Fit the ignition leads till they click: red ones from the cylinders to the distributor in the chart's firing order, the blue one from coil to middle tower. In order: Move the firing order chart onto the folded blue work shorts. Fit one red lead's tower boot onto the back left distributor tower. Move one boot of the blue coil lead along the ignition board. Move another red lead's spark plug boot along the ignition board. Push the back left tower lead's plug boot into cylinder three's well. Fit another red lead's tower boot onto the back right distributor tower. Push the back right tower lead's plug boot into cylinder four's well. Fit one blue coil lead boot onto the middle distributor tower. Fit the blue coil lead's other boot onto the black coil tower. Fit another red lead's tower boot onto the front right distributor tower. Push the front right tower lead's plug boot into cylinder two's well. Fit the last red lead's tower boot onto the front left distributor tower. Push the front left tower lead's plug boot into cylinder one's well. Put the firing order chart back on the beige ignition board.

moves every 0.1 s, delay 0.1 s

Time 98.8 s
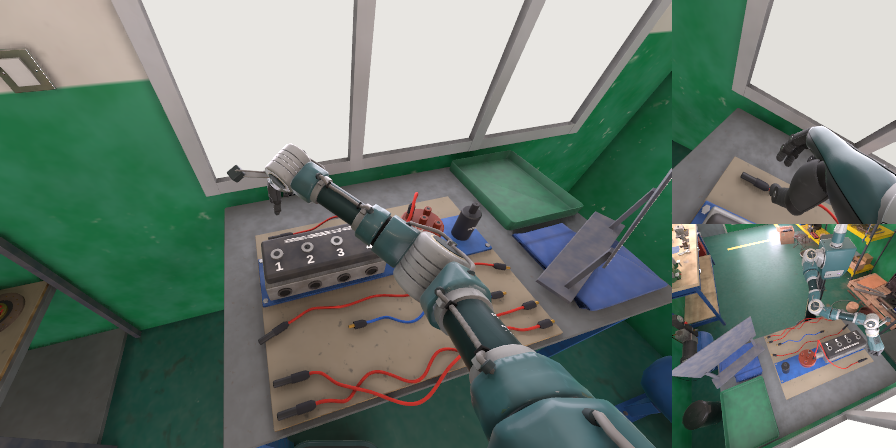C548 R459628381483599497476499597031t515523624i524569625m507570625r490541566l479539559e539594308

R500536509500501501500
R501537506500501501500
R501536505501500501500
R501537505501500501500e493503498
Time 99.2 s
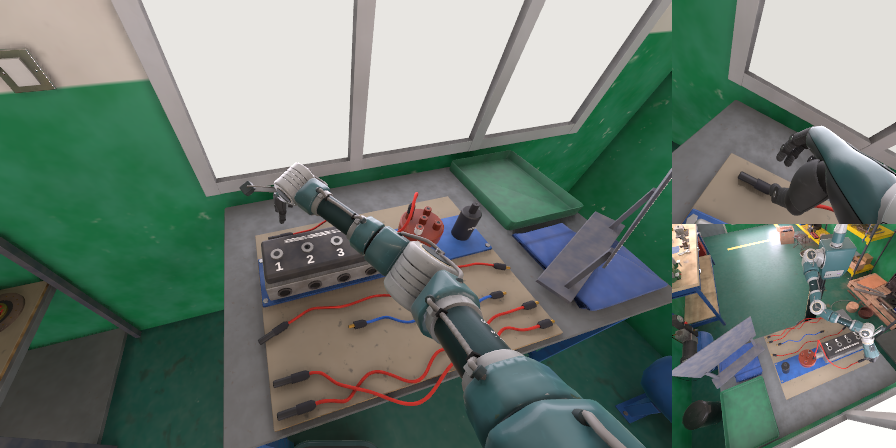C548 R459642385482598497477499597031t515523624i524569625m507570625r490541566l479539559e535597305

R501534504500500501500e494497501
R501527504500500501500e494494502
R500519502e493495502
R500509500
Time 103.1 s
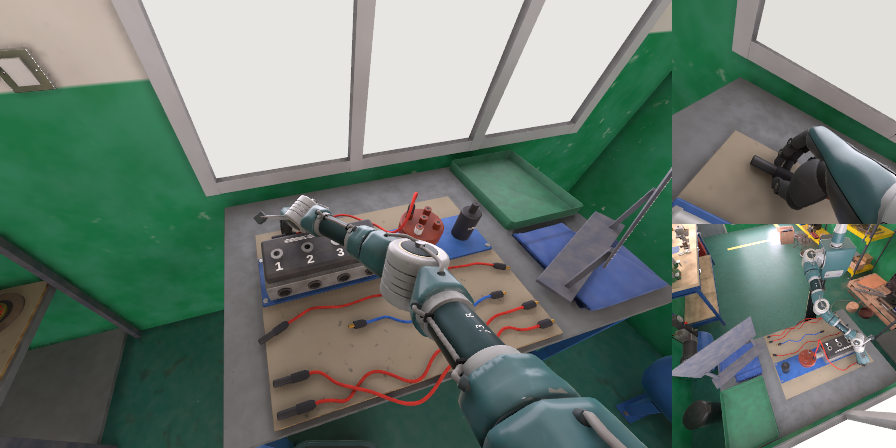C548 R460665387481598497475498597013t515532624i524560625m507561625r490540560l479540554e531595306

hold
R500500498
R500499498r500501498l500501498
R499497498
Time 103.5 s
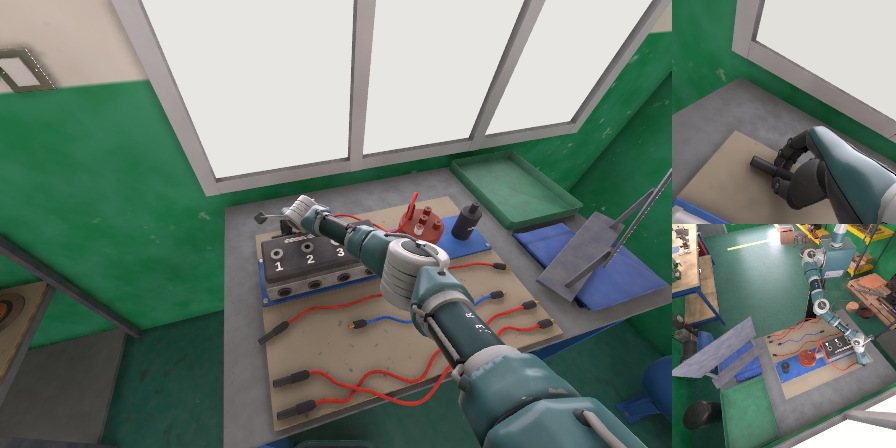C548 R460665387481598497475498597013t515532624i524560625m507561625r490541557l478541552e531595306

R499496498
R499490498t502521492i498489496m499489495r499501499
R500482499t501517494i498491497m499491496
R499475498502499498500
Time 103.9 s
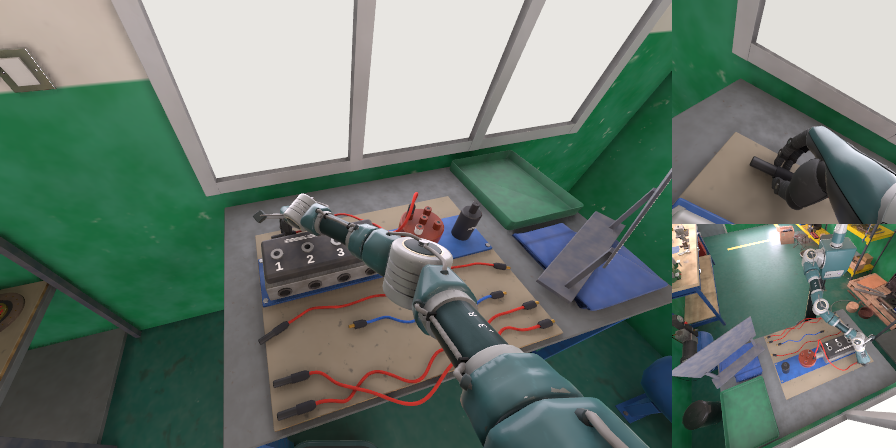C548 R460663386481598497475499597013t515532624i524559625m507561625r490542556l478542551e532595307

R498470497504497495500r500501500
R497464496506495491500
R495459495509493488500t502519494
R495456494510491486500
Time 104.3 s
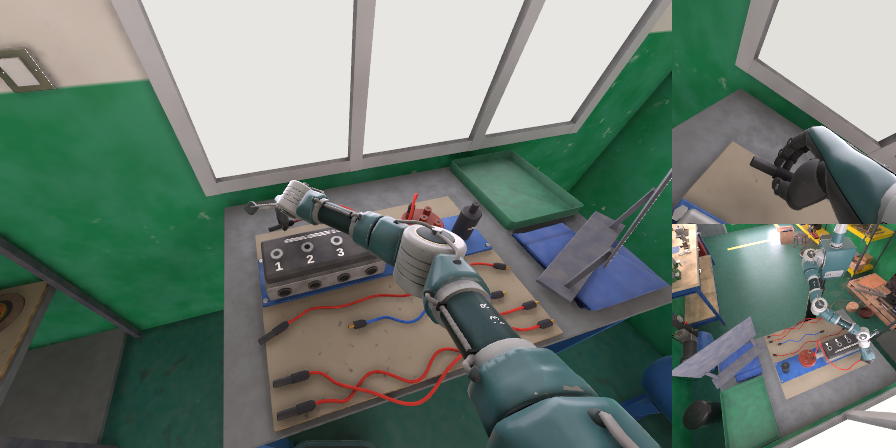C548 R459649386490599503470494595013t515532624i524560625m507561625r490543556l478542551e536590309

R495455494510491486500t502517494m499492497
R495455494510491486500t502520493i498490496m499490496e500473508
R495456493511492486500t502523492i498489496m499489496e499471508
R498457493511492486500t503525490i498487495m500488494e500471507
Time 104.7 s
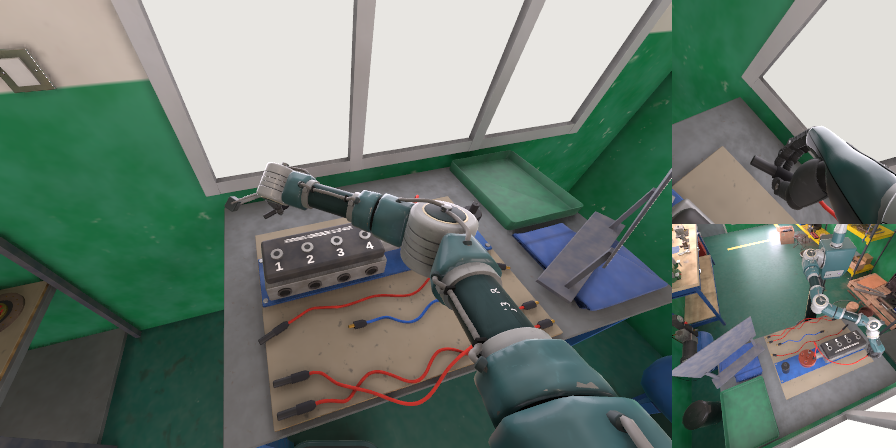C548 R458631384509598518456488589013t515532624i524560625m506560625r490543556l478542551e538580313

R501459491510491486500
R505461489510491486500
R509463487510492485500
R514465485510492485500
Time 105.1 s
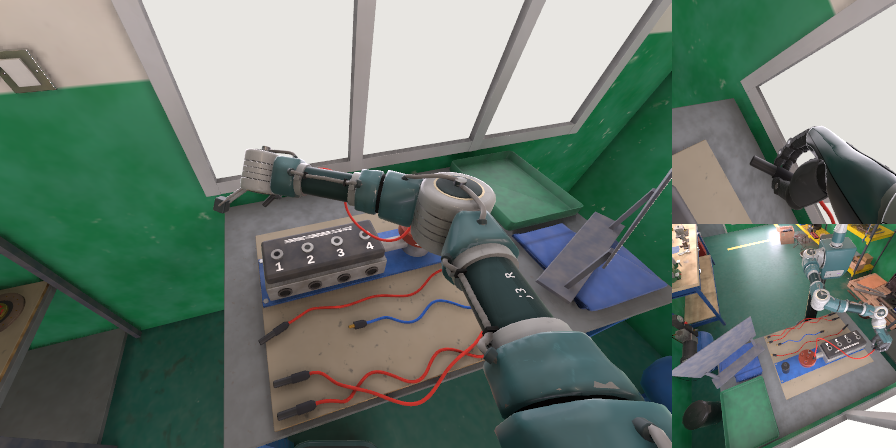C548 R460614381524591535442485580013t515532624i524559625m507560625r490543556l478542551e541569315

R518468483510492486500e520476501
R522470481511491486500e523476500
R524472479511491486500
R526476478510492486500
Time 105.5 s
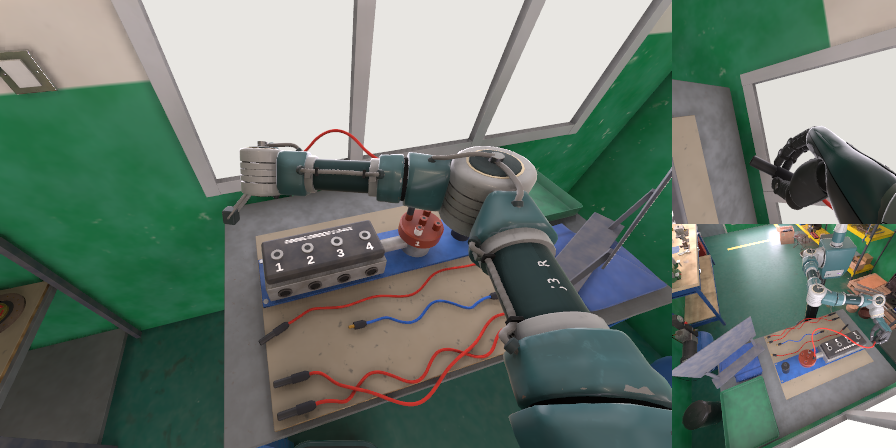C548 R469600375536577552430486570013t515532624i524559625m507560625r490543556l478542551e549559316

R528481479510492486500
R530490479510492485500e529484493
R532500479510492485500e529487492
R533508480510492485500
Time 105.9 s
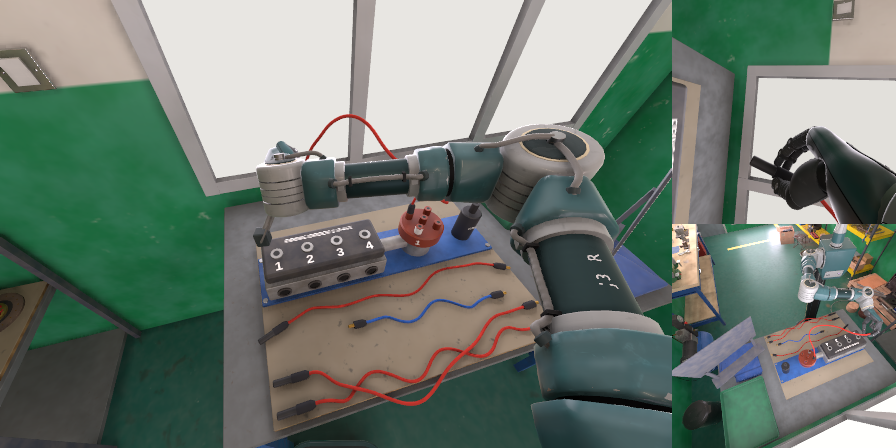C548 R483592366544557569419493558013t515532624i524559625m507560625r490543556l478542551e563549313

R533514481510492486500
R531524483511493487500
R525531487512495488500
R516537492513497490500
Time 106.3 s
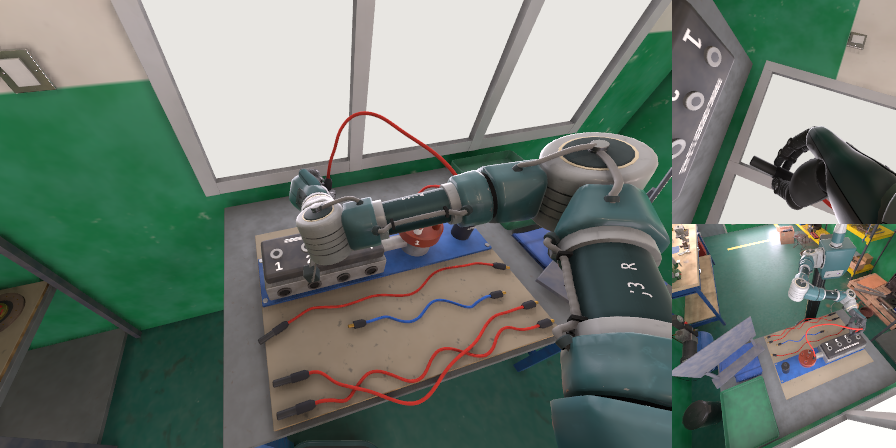C548 R495599361545539580413499549013t515532624i524559625m507560625r490543556l478542551e572552310

R507540498513499492500e493526503
R502537500511499495500e490525503
R499529500e491519502
R499522499502500499500
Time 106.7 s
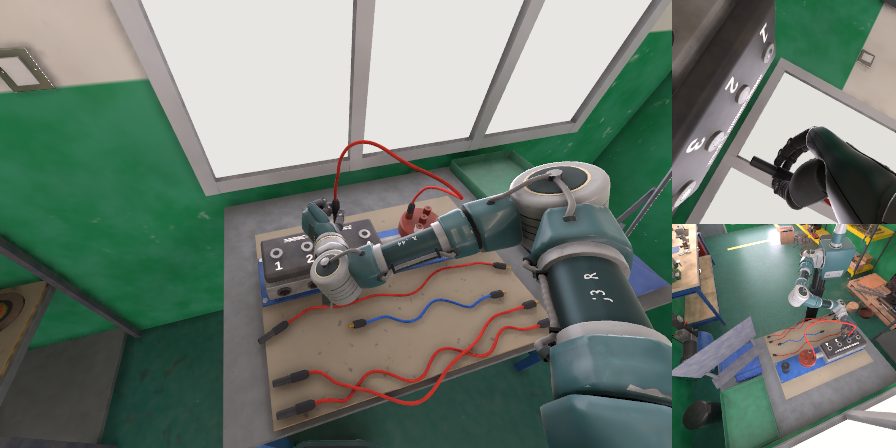C548 R499615360546521586412500547013t515532624i524559625m507560625r490543556l478542551e571564310

R500518499t502522492i497489496m498490496
R500513499t501517494i498492497m498492497
R499507499
Ri499491497
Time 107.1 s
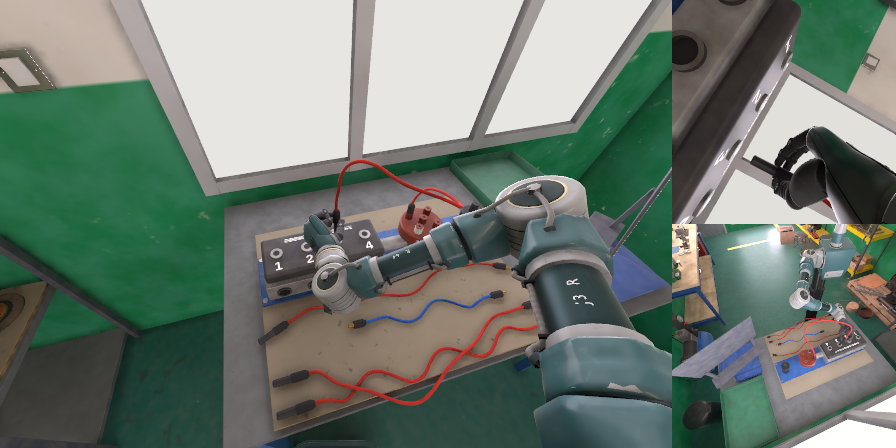C548 R499621360546520586412500547013t515532624i524560625m506561625r490543556l478542551e570568310

hold
hold
hold
R499503497
R499506495
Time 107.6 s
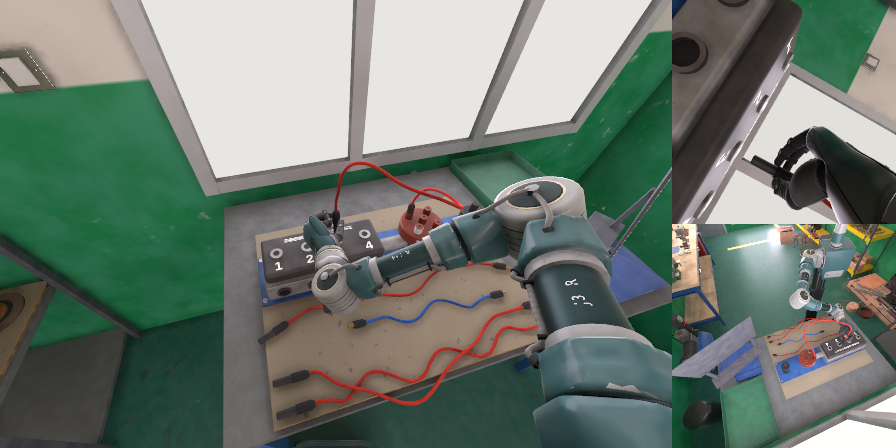C548 R499621360546520586412500547013t515532624i524560625m506561625r490543556l478542551e569568310

R499509495
R499508496
R499506497
R499504498
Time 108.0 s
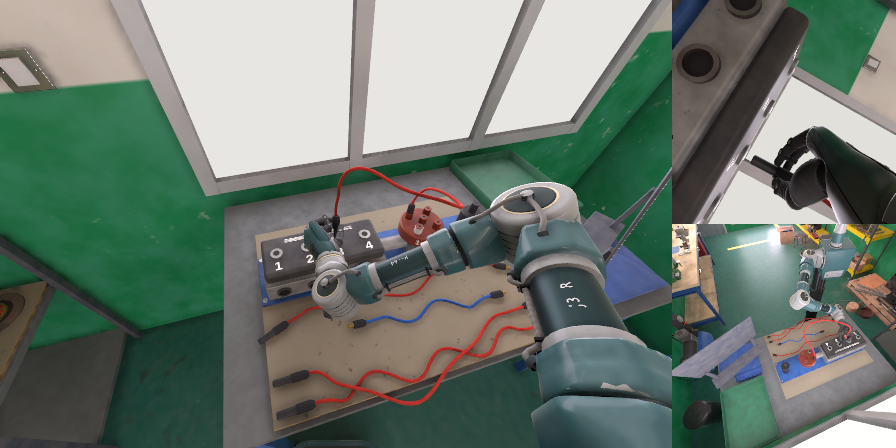C548 R499624359546520586412500547013t515532624i524560625m506561625r490543556l478542551e569570310

R500505499
R500505499
R499505499
R499505499
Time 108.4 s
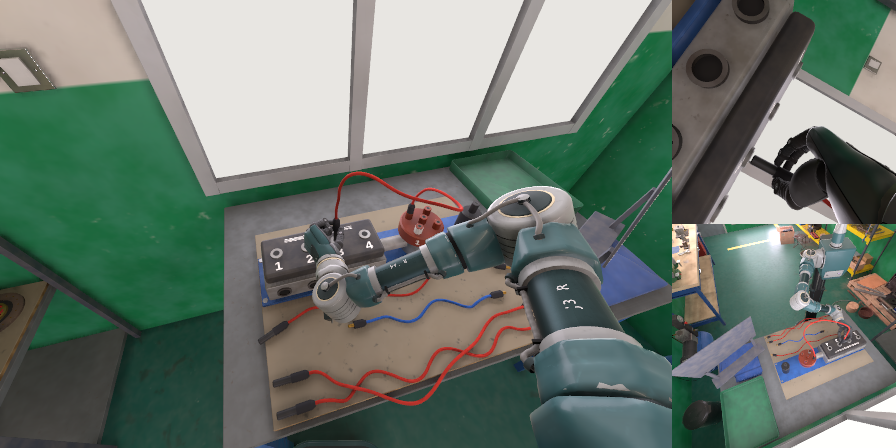C548 R499626359546520586412500547013t515532624i524560625m506561625r490543556l478542551e569572310

R499505499
R499504498
R498502498501500500500
Re497498501
